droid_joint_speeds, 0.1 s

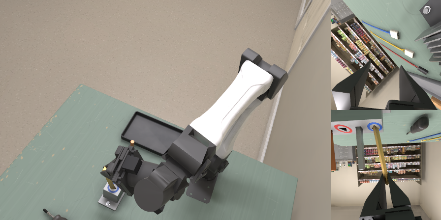R joints 69 -19 131 29 153 39, 286 -100 160, 94 -6 -35, 0 99 -15, 11. L joints -40 -43 151 30 43 7, 285 322 115, 83 -26 -50, -12 78 -61, 75. Camera 132 216 845, 11 -62 -78, -93 -34 15

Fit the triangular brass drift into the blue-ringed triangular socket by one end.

[0.00, -0.06, 0.14, -0.14, 0.01, 0.00, 0.99, 0.00, 0.00, 0.00, 0.00, 0.00, 0.00, 0.00]
